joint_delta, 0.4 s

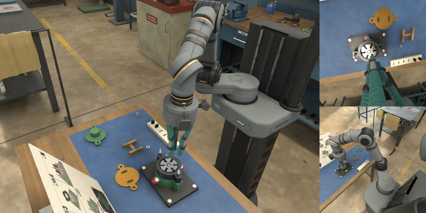R joints 34 -69 20 97 -22 72 -19, 491 116 983, 3 0 -100, 56 -83 2, 20. Torso joints 717. Base. Camera 863 566 1580, -46 -67 -59, -83 55 2

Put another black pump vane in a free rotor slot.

R630416334701474395396500 B500500500
